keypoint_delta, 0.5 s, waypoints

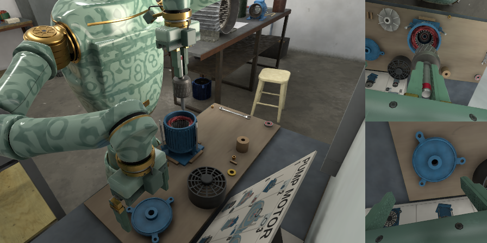R -102 429 301, -1 100 0, 58 1 82, 110. L -18 250 585, 0 100 0, 70 0 71, 11. Base. Camera 553, -3 58 81, 100 5 0

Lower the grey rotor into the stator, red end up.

R500500500 L488581501492499492508499508 B500500500
